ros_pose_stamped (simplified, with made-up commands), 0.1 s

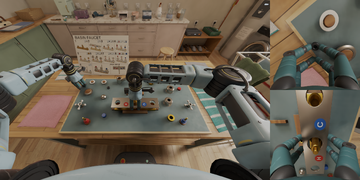R 400 -3 86, 0 -1 -100, -100 1 0, 60, tips 19 -38 131, 19 38 131, -19 38 131, -19 -38 131. L 566 393 35, 0 0 -100, -55 -84 0, 15, tips 19 16 130, 19 -15 130, -19 -6 127, -19 6 128. Base. Head 0 51. Camera 130 1 536, 63 0 -78, 0 -100 0
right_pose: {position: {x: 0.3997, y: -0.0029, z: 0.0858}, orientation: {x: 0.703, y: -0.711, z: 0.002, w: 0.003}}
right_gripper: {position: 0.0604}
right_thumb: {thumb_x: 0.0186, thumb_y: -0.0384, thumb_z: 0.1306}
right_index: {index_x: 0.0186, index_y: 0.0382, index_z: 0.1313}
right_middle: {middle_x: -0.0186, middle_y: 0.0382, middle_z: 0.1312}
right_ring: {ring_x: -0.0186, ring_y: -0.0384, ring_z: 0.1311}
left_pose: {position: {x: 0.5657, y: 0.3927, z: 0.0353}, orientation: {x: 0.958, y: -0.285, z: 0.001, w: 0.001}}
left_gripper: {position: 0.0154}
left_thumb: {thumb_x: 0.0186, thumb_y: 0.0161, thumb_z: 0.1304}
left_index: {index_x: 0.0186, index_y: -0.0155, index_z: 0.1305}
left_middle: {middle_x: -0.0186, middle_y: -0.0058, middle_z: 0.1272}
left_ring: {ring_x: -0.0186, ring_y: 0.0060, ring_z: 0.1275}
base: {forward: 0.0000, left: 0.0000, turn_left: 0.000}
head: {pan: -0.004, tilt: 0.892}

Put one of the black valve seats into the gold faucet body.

right_pose: {position: {x: 0.3988, y: -0.0029, z: 0.0753}, orientation: {x: 0.704, y: -0.710, z: 0.000, w: 0.004}}
right_gripper: {position: 0.0450}
right_thumb: {thumb_x: 0.0186, thumb_y: -0.0263, thumb_z: 0.1295}
right_index: {index_x: 0.0186, index_y: 0.0165, index_z: 0.1282}
right_middle: {middle_x: -0.0186, middle_y: 0.0183, middle_z: 0.1281}
right_ring: {ring_x: -0.0186, ring_y: -0.0174, ring_z: 0.1280}
left_pose: {position: {x: 0.5656, y: 0.3929, z: 0.0344}, orientation: {x: 0.958, y: -0.285, z: 0.000, w: 0.001}}
left_gripper: {position: 0.0008}
left_thumb: {thumb_x: 0.0186, thumb_y: 0.0043, thumb_z: 0.1258}
left_index: {index_x: 0.0186, index_y: 0.0022, index_z: 0.1232}
left_middle: {middle_x: -0.0186, middle_y: 0.0012, middle_z: 0.1232}
left_ring: {ring_x: -0.0186, ring_y: -0.0019, ring_z: 0.1237}
base: {forward: 0.0000, left: 0.0001, turn_left: 0.000}
